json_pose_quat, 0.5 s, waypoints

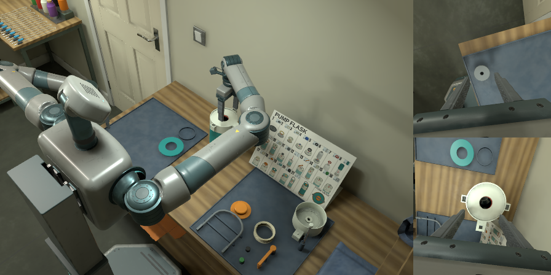R 698 -23 305, 1 0 -100, 100 5 1, 94. L 329 495 93, 0 0 -100, 99 -12 0, 68. Base. Camera -221 -744 1393, 50 46 -73, 69 -72 1
{"right": {"position": [0.698, -0.023, 0.305], "rotation": [0.003, 0.690, 0.724, 0.001], "gripper": 0.094}, "left": {"position": [0.329, 0.495, 0.093], "rotation": [0.001, 0.747, 0.665, 0.000], "gripper": 0.068}, "base": [0.000, 0.000, 0.000]}

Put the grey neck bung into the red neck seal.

{"right": {"position": [0.645, -0.208, 0.312], "rotation": [-0.002, 0.698, 0.716, -0.002], "gripper": 0.081}, "left": {"position": [0.329, 0.494, 0.093], "rotation": [0.001, 0.747, 0.665, 0.001]}}
